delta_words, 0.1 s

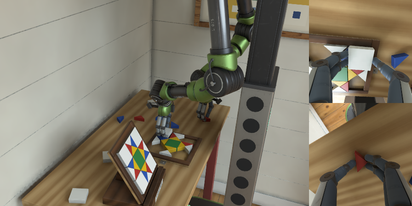R 280 822 1507, 0 100 0, -68 0 -74, 21, tips 0 -20 145, 12 18 147, -12 18 147. L 68 801 1334, 1 100 0, 38 -1 93, 53, tips 0 35 145, 12 -35 146, -12 -35 147. Base. Camera 846, 1 45 89, 100 -3 0

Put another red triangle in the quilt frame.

R down 2 away 1 close 19t500505500i500495500m500495500 L right 1 down 1 near 4 tipaway 0 close 15t500494499i500506499m500506499 B500500500
